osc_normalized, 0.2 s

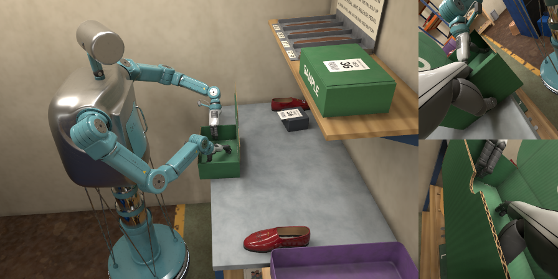R 446 85 847, 1 2 -100, 72 70 2, 96, tips 16 -36 106, 21 129 107, 4 130 108. L 443 257 879, 0 -10 -100, 0 100 -10, 4, tips 15 -40 122, 19 -58 124, 4 -59 124. Base. Camera 485 -1147 1901, -4 80 -60, 100 -1 -8

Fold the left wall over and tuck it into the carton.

[0.000, 0.000, 0.000, 0.000, 0.000, 0.000, -1.00, -0.008, 0.001, 0.000, 0.000, 0.000, 0.000, 0.000, 0.000, 0.000, 0.000, 0.000, 0.000, 0.000, 0.000, 0.000, 1.00, -0.005, 0.098, 0.042, 0.003, -0.086, 0.037, -0.002, -0.054, 0.025, 0.000, 0.000, 0.000]
